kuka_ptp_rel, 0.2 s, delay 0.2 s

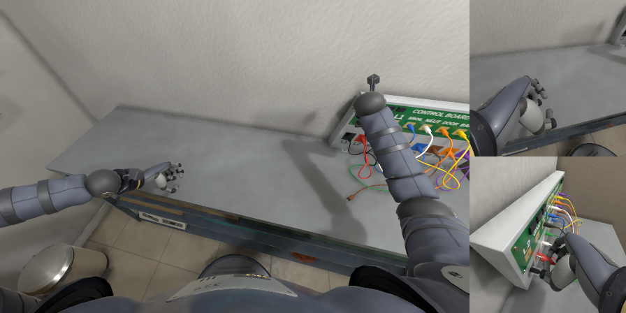R joints 37 45 -17 91 4 -105 114, 586 -532 171, 48 -14 -86, -29 -96 0, 1, tips 19 35 106, 19 57 108, 7 46 61, -10 44 54, -22 43 49. L joints 75 78 -107 128 51 -20 70, 412 182 89, -10 -57 -82, -98 18 0, 13, tips 17 -27 107, 17 -67 107, 7 -44 74, -10 -40 66, -22 -39 60. Torso joints 752. Base. Head -2 52. Camera 125 -3 597, 62 -2 -79, -3 -100 0

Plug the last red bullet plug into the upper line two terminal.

R: PTP_REL {A1 0.46, A2 -0.32, A3 -0.29, A4 -0.73, A5 -0.23, A6 0.31, A7 -0.08}
R: GRIP(0.0)
L: PTP_REL {A1 0.02, A2 -0.02, A3 -0.03, A4 -0.05, A5 0.09, A6 0.03, A7 -0.08}
L: GRIP(13.4)
